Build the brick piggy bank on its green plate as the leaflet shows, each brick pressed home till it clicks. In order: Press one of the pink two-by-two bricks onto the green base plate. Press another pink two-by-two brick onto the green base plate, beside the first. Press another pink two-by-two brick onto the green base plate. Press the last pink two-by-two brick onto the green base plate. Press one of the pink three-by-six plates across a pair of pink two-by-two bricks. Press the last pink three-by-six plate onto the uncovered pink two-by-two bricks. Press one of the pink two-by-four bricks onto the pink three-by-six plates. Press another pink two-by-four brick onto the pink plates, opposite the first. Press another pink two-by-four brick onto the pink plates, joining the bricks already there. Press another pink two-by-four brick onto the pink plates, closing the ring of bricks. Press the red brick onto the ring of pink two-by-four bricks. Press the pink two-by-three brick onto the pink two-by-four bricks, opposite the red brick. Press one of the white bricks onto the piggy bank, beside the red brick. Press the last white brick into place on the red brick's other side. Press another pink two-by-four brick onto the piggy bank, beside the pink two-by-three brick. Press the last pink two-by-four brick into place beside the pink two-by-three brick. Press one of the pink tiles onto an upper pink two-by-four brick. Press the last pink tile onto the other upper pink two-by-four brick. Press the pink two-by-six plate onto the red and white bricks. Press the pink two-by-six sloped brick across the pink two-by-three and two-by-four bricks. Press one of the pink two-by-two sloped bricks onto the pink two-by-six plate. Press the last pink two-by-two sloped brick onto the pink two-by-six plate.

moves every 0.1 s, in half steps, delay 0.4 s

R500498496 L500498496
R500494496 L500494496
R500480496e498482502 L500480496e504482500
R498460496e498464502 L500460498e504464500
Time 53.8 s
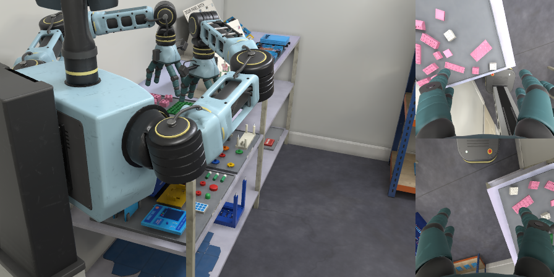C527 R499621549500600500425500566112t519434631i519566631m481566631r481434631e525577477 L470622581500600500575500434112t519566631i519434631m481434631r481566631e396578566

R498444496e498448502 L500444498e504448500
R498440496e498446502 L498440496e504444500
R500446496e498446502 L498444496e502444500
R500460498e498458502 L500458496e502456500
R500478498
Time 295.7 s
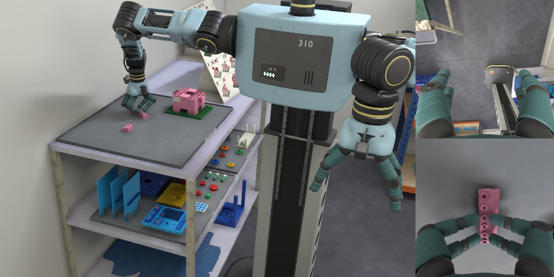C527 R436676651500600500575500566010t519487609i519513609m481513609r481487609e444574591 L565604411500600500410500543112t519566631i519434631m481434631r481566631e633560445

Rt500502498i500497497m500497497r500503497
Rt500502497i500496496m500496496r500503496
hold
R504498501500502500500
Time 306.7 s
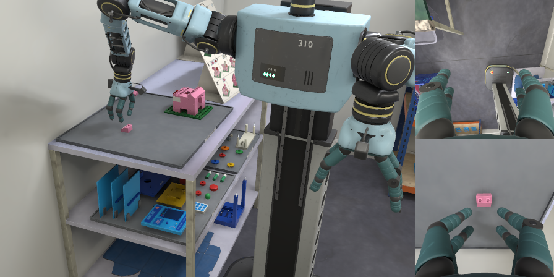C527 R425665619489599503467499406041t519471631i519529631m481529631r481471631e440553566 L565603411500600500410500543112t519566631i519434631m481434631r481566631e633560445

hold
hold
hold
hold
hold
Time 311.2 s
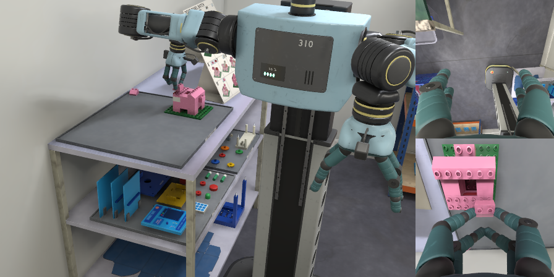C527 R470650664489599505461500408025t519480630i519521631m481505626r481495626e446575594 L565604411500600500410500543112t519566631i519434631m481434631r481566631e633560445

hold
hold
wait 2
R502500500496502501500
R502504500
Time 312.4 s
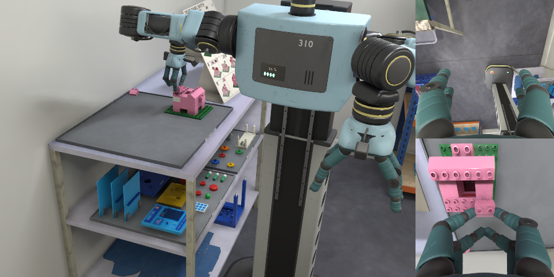C527 R470652663489599503460498408025t519480630i519521631m481505626r481495626e447576595 L565604411500600500410500543112t519566631i519434631m481434631r481566631e633560445

R502512500
R502516500
R502520500
R502524500
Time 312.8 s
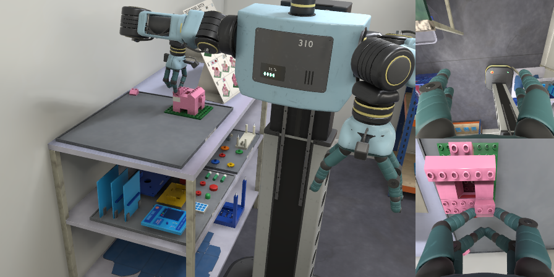C527 R470653664489599503460498408025t519480630i519521631m481505626r481495626e447576595 L565604411500600500410500543112t519566631i519434631m481434631r481566631e633560445

R500522502
R502520500498500500500
hold
hold
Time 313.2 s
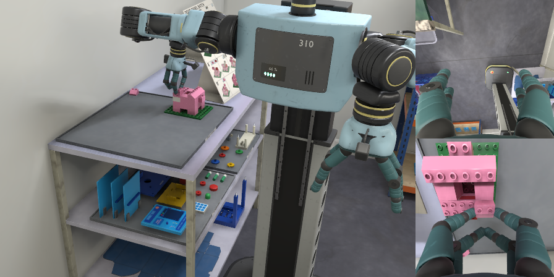C527 R470655663489599503460498408025t518480630i519521631m481505626r481495626e447577596 L565604410500600500410500543112t519566631i519434631m481434631r481566631e633560445

R502508500t500517494i500473489m500487493r500513493
R502500500t500506499i500490498m500495498r500505498
Rt500499500i500501500m500501500r500499500
R502498502t500497500i500503500m500503500r500497500
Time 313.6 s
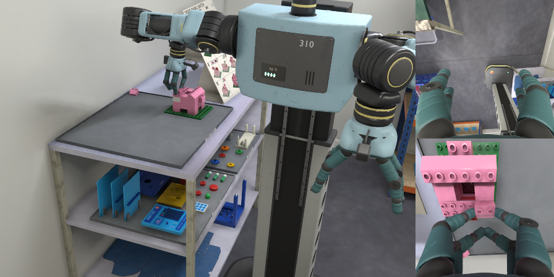C527 R470655664490599503460498408025t518480629i519521630m481505626r481495626e447577596 L566604410500600500410500543112t519566631i519434631m481434631r481566631e633560445

R502488500t500495500i500504500m500505500r500495500
R502466500t500491501i500508500m500516503r500484503
R502430502m500518504r500483504
R502406502t500497501i500503500m500516504r500484504
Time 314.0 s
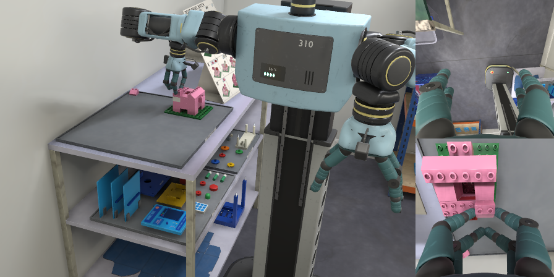C527 R470655664490599502460498408027t518479630i519522631m481506626r481494627e447577596 L565604411500600500410500543112t519566631i519434631m481434631r481566631e633560445

R502422502m500510502r500490502
Rm500506501
R502486502
Rr500498500
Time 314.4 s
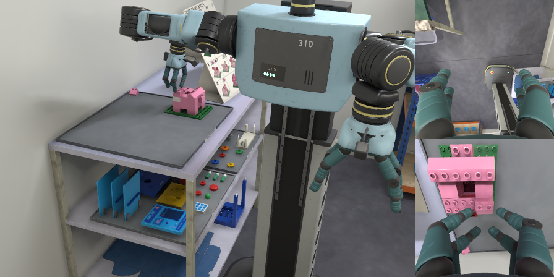C527 R470650664489599503460498408042t518471631i519529631m481518629r481482629e446575595 L565603411500600500410500543112t519566631i519434631m481434631r481566631e633560445

hold
hold
R502490500e500490500 L502490500e500490500
R502474500e500474500 L502474500e500474500
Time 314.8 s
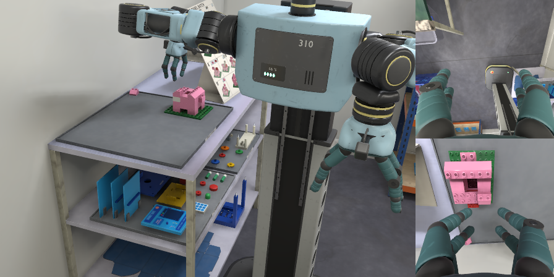C527 R470640664489599503460498408042t518471631i519529631m481528631r481473631e446573594 L565604411500600500410500543112t519566631i519434631m481434631r481566631e633560445

R502454500e500456498 L502454502e500456500
R502442502e500448500 L502442502e500446500
R502438502e500444500 L504438501e500444500
R502444502e500444500 L504444501e500444500
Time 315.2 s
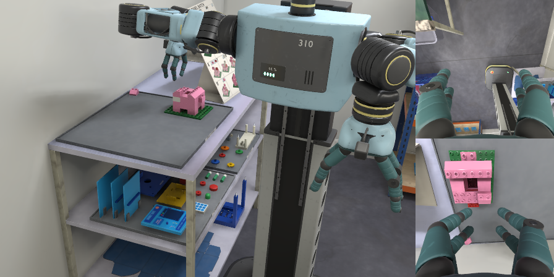C527 R470639664489599502460498408042t518471631i519529631m481528631r481471631e446572594 L565603411500600500410500543112t519566631i519434631m481434631r481566631e633559445

R502458502e500450500 L504458501e502452500
L502476502
hold
hold
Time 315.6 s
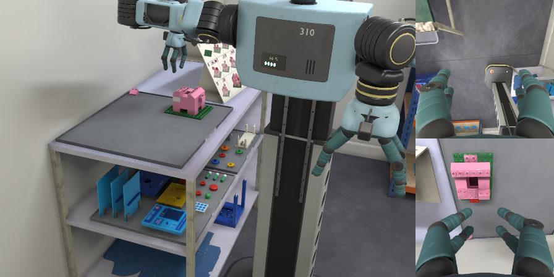C527 R470631664489599503460498408042t518471631i519529631m481528631r481471631e446565594 L565594411500600500410500543112t519566631i519434631m481434631r481566631e633552445

hold
hold
R502496500
R493490505500490498500
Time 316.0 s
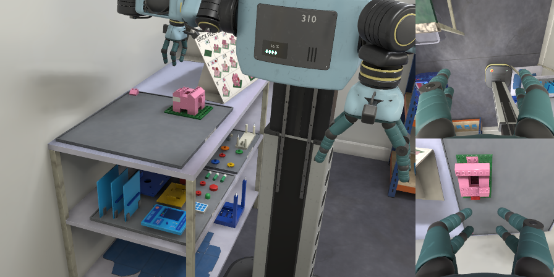C527 R470625664489599502460498408042t518471631i519529631m481528631r481471631e446559594 L565589411500600500410500543112t519566631i519434631m481434631r481566631e633546445

R480482511500478498500
R453482522499452494500
R428486532501428494500
R405498542500404490500
R392510548502392489500
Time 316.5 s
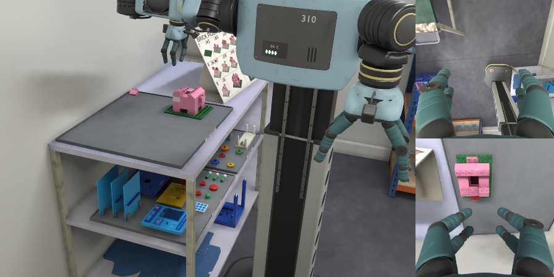C527 R470625664489599502461498408042t518471631i519529631m481528631r481471631e446559594 L565589411500600500410500543112t519566631i519434631m481434631r481566631e633546445

R392540548505390491500
R401566542505400493500
R426574530506424497500
R449564520504448499500
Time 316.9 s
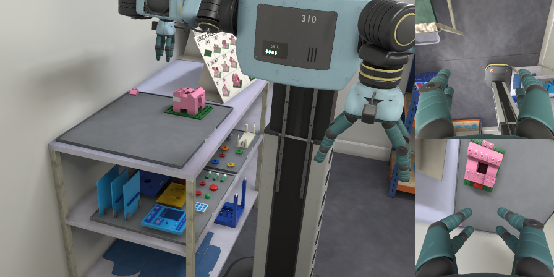C527 R459623668493600499497499400042t518471631i519529631m481528631r481471631e446560595 L565589411500600500410500543112t519566631i519434631m481434631r481566631e633546445

R474538512
R491518506503488504500
hold
R502500500502500502500
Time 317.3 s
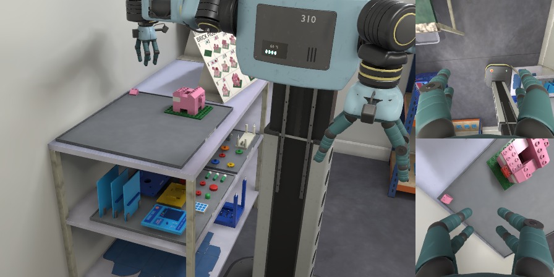C527 R442632676501600498553498415042t518471631i519529631m481528631r481471631e451566602 L565589411500600500410500543112t519566631i519434631m481434631r481566631e633546445

hold
hold
hold
hold
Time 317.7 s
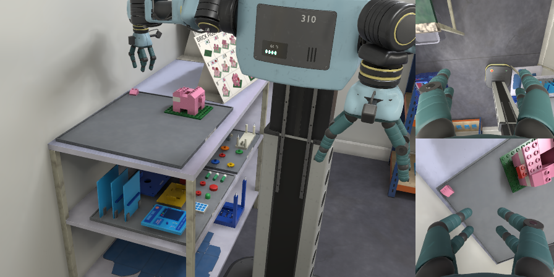C527 R438637677500600499563499423042t518471631i519529631m481528631r481471631e453568604 L565589411500600500410500543112t519566631i519434631m481434631r481566631e633546445

B499500500
R502498498 B498500500
R501500496 B497500500
R501500494 B497500500
R499500492 B496499500
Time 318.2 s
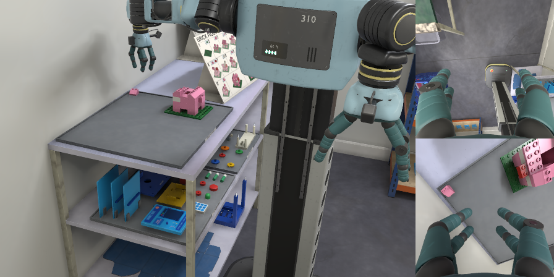C527 R438637677500600500563500422042t518471631i519529631m481528631r481471631e453568603 L565589411500600500410500543112t519566631i519434631m481434631r481566631e633546445

R498498490 B495499500
R498498488 B494499500
R498498488 B494500500
R498498486 B494500500
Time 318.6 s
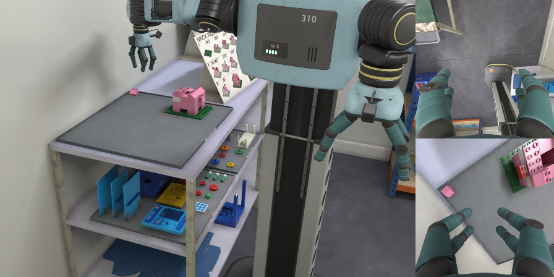C527 R439637677500600500563500422042t518471631i519529631m481528631r481471631e453567603 L566589412500600500410500543112t519566631i519434631m481434631r481566631e633546446

R497498484 B493499500
R495498483 B492499500
R495500481 B491499500
R493500481 B490499500
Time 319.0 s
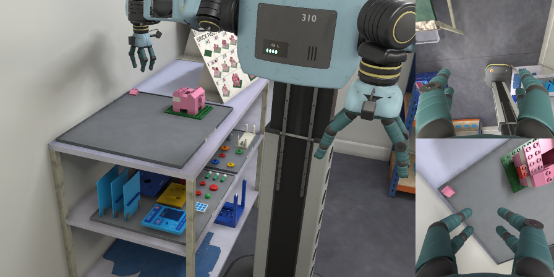C527 R438637677500600500563500422042t518471631i519529631m481528631r481471631e451566604 L566589414500600500410500543112t519566631i519434631m481434631r481566631e634546448

R495498479 B490499500
R495498479 B489499500
R494498475 B489499500
R494500473 B488499500
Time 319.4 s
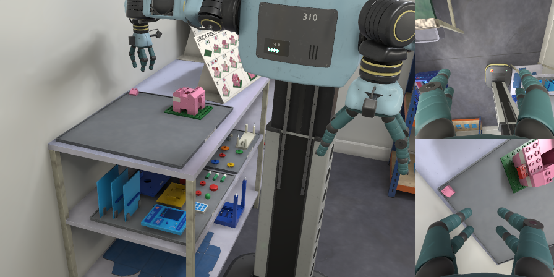C527 R438637677500600500563500422042t518471631i519529631m481528631r481471631e451564604 L567589417500600500410500543112t519566631i519434631m481434631r481566631e635546451

R492500473 B488499500
R494498473 B487499500
R491498471 B487499500
R491498469 B486499500
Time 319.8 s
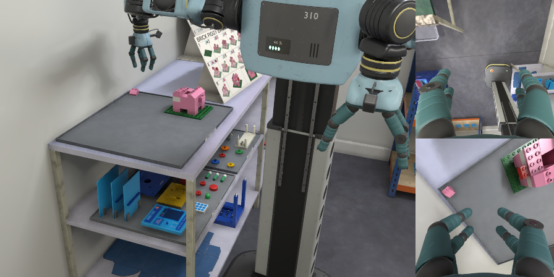C527 R438637678500600501563500422042t518471631i519529631m481528631r481471631e450561605 L569589421500600500410500543112t519566631i519434631m481434631r481566631e637546455

R491498469 B485498500
R491498467 B485498500
R491498467 B485499500
R490500465 B484499500
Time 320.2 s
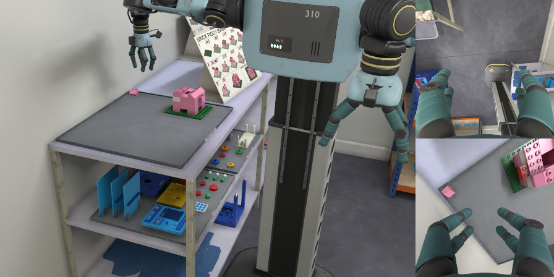C527 R438637678500600501563500422042t518471631i519529631m481528631r481471631e450557606 L571589426500600500410500543112t519566631i519434631m481434631r481566631e638546460

R490498463 B484498500
R488498463e497470480 B484498500
R486500464 B483499500
R488500463 B483499500
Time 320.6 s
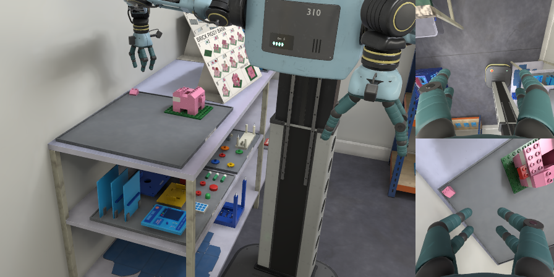C527 R438637678500600501563500422042t518471631i519529631m481528631r481471631e450553608 L573589432500600500410500543112t519566631i519434631m481434631r481566631e641546466

R490498463 B483498500
R490498461 B482498500
R487498460 B482498500
R487498459 B482499500
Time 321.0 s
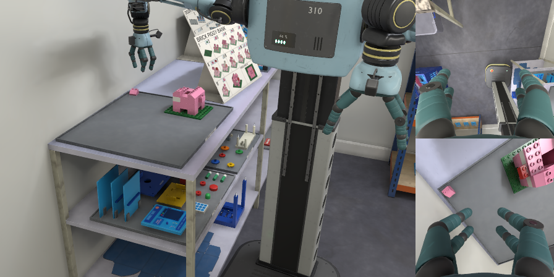C527 R438637678500600501563500422042t518471631i519529631m481528631r481471631e452548610 L575589438500600500410500543112t519566631i519434631m481434631r481566631e643546472

R487498459 B482499500
R487498458 B482498500
R487498459 B482498500
R487500460 B482498500
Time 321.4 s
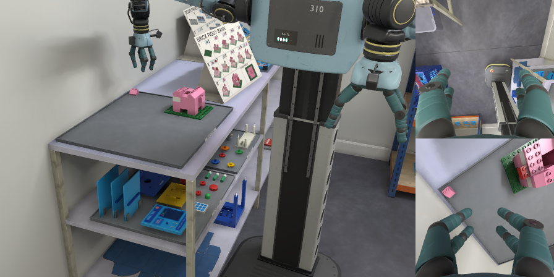C527 R438637678500600501563500422042t518471631i519529631m481528631r481471631e454544613 L578589445500600500410500543112t519566631i519434631m481434631r481566631e645546479

R485500460 B481498500
R487498459 B481498500
R487498460 B482499500
R487498459 B482499500
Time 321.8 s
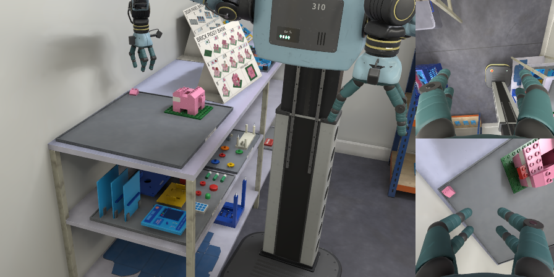C527 R439637678500600501563500422042t518471631i519529631m481528631r481471631e456540616 L580589452500600500410500543112t519566631i519434631m481434631r481566631e648546486

R487498460 B482498500
R487498460 B482498500
R488500461 B482498500
R488498461 B482499500
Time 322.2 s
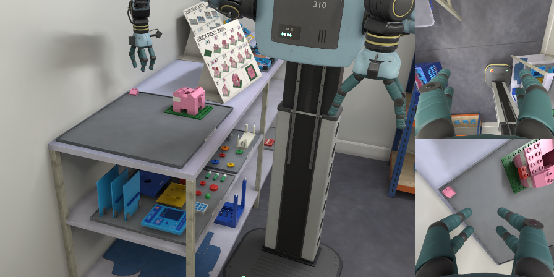C527 R438637678500600501563500422042t518471631i519529631m481528631r481471631e459537619 L583589460500600500410500543112t519566631i519434631m481434631r481566631e651546494

R488498461e500494474 B482498500
R490498461e499496472 B483498500
R488498461 B483498500
R488498463 B484499500
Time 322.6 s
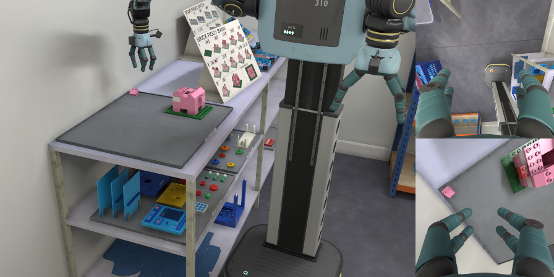C527 R438637678500600501563500422042t518471631i519529631m481528631r481471631e462535622 L585589467500600500410500543112t519566631i519434631m481434631r481566631e653546501

R488498463 B484499500
R490498465 B484499500
R490498465 B484498500
R491498467 B485498500
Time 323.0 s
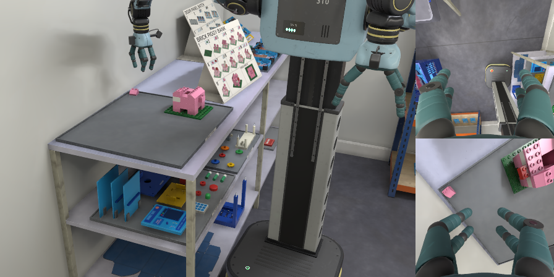C527 R438637678500600501563500422042t518471631i519529631m481528631r481471631e465534624 L588589474500600500410500543112t519566631i519434631m481434631r481566631e656546508

R489500467 B485499500
R489500467 B485499500
R491498467 B486499500
R493498471 B487499500
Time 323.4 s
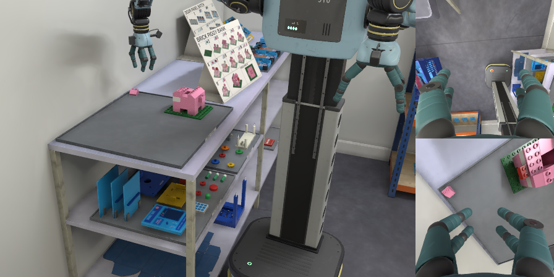C527 R439637678500600501563500422042t518471631i519529631m481528631r481471631e468532627 L591589480500600500410500543112t519566631i519434631m481434631r481566631e658546514

R491498471 B487499500
R492498473 B487498501
R492498475 B488498501
R494500477e501504480 B489499500
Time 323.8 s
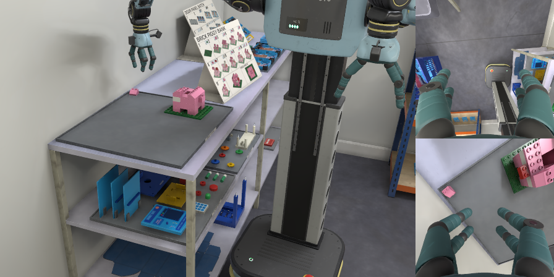C527 R438637678500600500563500422042t518471631i519529631m481528631r481471631e470531630 L593589486500600500410500543112t519566631i519434631m481434631r481566631e660546520

R494498477 B490499499
R494498477 B490499500
R495498479 B491499500
R495498481 B491500500
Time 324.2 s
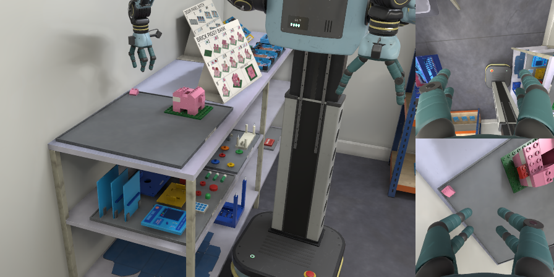C527 R438637678501600500563500422042t518471631i519529631m481528631r481471631e473531632 L595589491500600500410500543112t519566631i519434631m481434631r481566631e663546526

R495498483 B492500500
R495498485 B492499500
R498498486 B493499500
R496500486 B494499500
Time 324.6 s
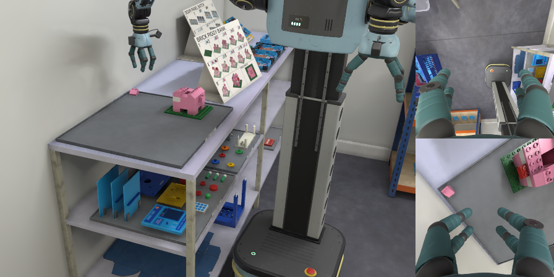C527 R438637677501600500563500422042t518471631i519529631m481528631r481471631e474531633 L596589494500600500410500543112t519566631i519434631m481434631r481566631e664546529

R498500488 B495500500
R498498488 B496500500
R501498492 B496500500
R501496494 B497499500
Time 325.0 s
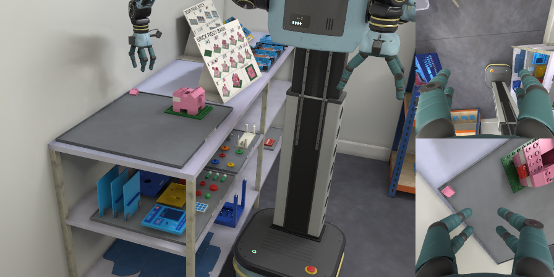C527 R438637677500600500563500422042t518471631i519529631m481528631r481471631e476531634 L597589497500600500410500543112t519566631i519434631m481434631r481566631e665546532

R499498496 B497499500
hold
R500500498
hold
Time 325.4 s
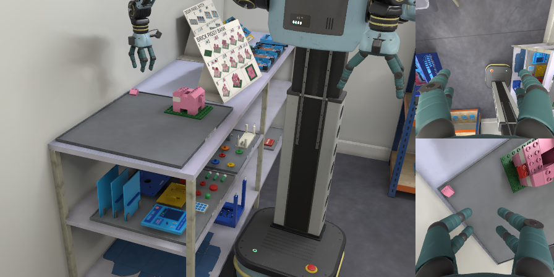C527 R438637677501600500563500422042t518471631i519529631m481528631r481471631e477531635 L598589499500600500410500543112t519566631i519434631m481434631r481566631e666546533

hold
hold
hold
hold
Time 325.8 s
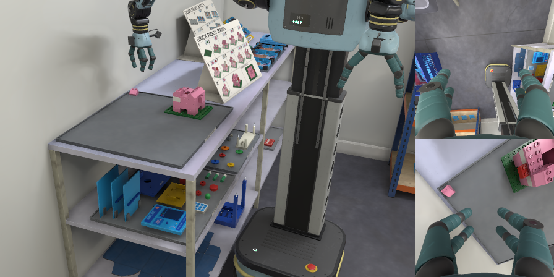C527 R438637677501600500563500422042t518471631i519529631m481528631r481471631e477531635 L598589500500600500410500543112t519566631i519434631m481434631r481566631e666546534

R502502502 L502502502
R502514500e500516498 L502516502e498516498
R502532500e500534498 L502534502e498534498
R502548500e500550500 L504550501e498548500
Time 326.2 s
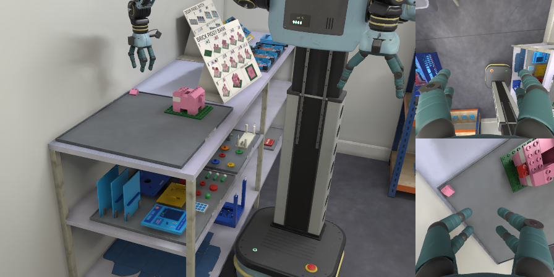C527 R438637677500600500563500422042t518471631i519529631m481528631r481471631e477531635 L598589500500600500410500543112t519566631i519434631m481434631r481566631e666546534

R502556502e500556500 L504556499e498556500
R502552502e502556498 L502552502e498556500
R502538502e501544496 L502540502e496546499
hold
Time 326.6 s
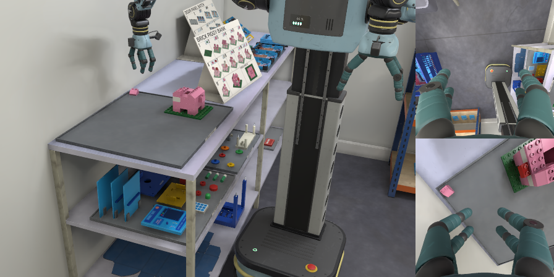C527 R438639677501600500563500422042t518471631i519529631m481528631r481471631e477533635 L598591500500600500410500543112t519566631i519434631m481434631r481566631e666548534

hold
hold
R504492499498490500500t500501500i500498500m500499500r500501500e504488510
R504484497498478500500t500503500i500496500m500496500r500504500e510472523
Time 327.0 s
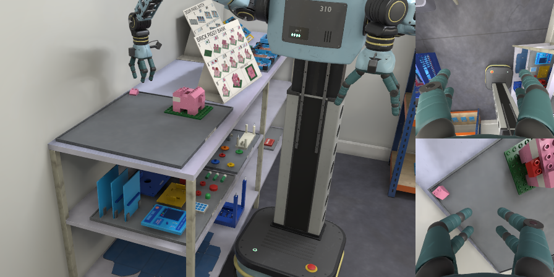C527 R438648677501600500563500422042t518471631i519529631m481528631r481471631e477543635 L598601500500600500410500543112t519566631i519434631m481434631r481566631e666557534

R505480495496458503500t501500500i500500501m500500501r500500501e515458542
R507484493492438503500t501500500i500499500r500500501e514460550
R507490493490416502500i500501500m500501500r500499500
R508494497490402500500
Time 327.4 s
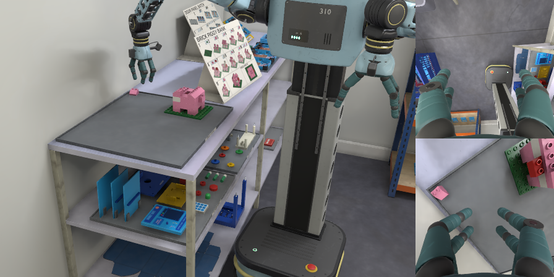C527 R438649677500600500564500423041t518471631i519529631m481528631r481471631e477543635 L598601500500600500410500543112t519566631i519434631m481434631r481566631e666558534

R508496501488394498500
R507496505488392498500
R508498511489392496500t499500500
R506498515489392494500e496510537
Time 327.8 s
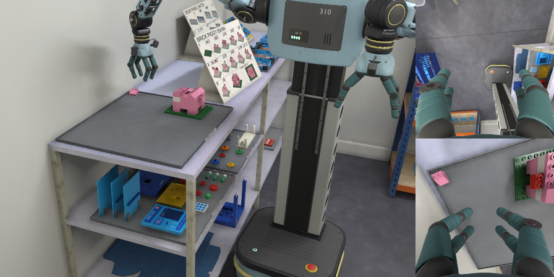C527 R439646676500600497585498448039t519472631i519527631m481528631r481472631e479536643 L598601500500600500410500543112t519566631i519434631m481434631r481566631e666558534

R504498522491392491500e493518530
R500498526492392489500
R499496531494392489500
R498496537496392488500
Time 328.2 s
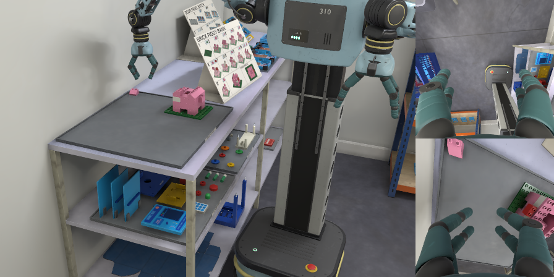C527 R439646676505599491599495509039t519472631i519528631m481527631r481472631e480535653 L598601500500600500410500543112t519566631i519434631m481434631r481566631e666558534

R495496541498392490500
R491498544500392490500e491520509
R487498547502392489500
R484498549504392489500
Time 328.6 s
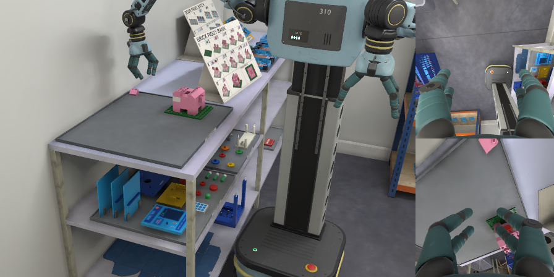C527 R440646680517598493573492568039t518472631i519528631m481527631r481472631e479538658 L598602500500600500410500543112t519566631i519434631m481434631r481566631e666558534

R480504554506392489500
R479512556509392491500
R477526558511392492500
R475538561511392494500e493520505
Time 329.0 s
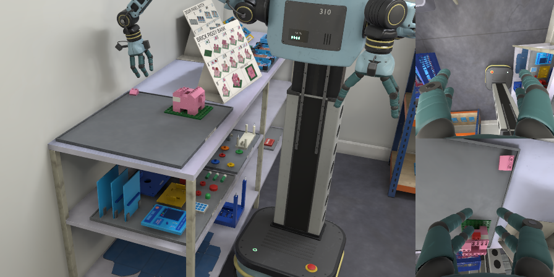C527 R438645687524597506517489598039t518472631i519528631m481527631r481472631e478541661 L598601500500600500410500543112t519566631i519434631m481434631r481566631e666558534

R473546561512392496500e491524508
R473550559512398498500
R478552552510412500500
R482552541508432501500
